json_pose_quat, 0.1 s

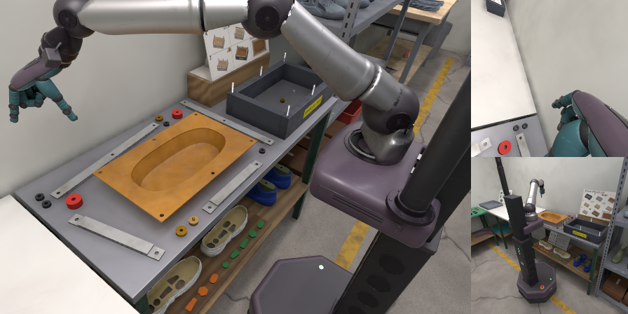R 660 464 1102, 0 0 -100, 71 71 0, 72, tips 15 -12 123, 15 106 124, 6 43 74, -10 40 67, -22 39 60. Base. Camera -4 711 1509, 42 -64 -64, -81 -59 7
{"arm": {"position": [0.660, 0.464, 1.102], "rotation": [0.001, -0.382, -0.924, 0.000], "gripper": 0.072, "thumb": [0.015, -0.012, 0.123], "index": [0.015, 0.106, 0.124], "middle": [0.006, 0.043, 0.074], "ring": [-0.010, 0.040, 0.067], "little": [-0.022, 0.039, 0.060]}, "base": [0.000, 0.000, 0.000]}

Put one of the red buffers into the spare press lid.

{"arm": {"position": [0.660, 0.465, 1.094], "middle": [0.006, 0.043, 0.075], "ring": [-0.010, 0.040, 0.066], "little": [-0.021, 0.039, 0.060]}}
